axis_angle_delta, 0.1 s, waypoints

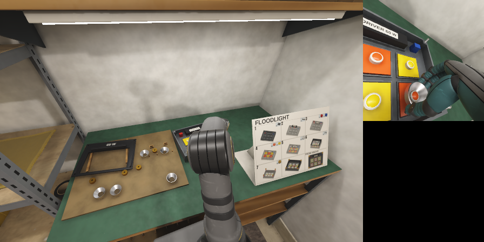R 490 -223 54, 0 -2 -100, 77 -63 1, 41, tips 13 6 105, 19 60 105, 3 60 105. Base. Camera 22 132 619, 75 -24 -62, -31 -95 0

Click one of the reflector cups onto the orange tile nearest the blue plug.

position: 0.9 3.9 2.5; rotation: 0.73 0.68 0.06 0.2; gripper: 5.5; thumb: 0.0 -0.4 -0.1; index: -0.1 1.2 0.0; middle: 0.0 1.2 0.0
base: 0.0 0.0 0.0
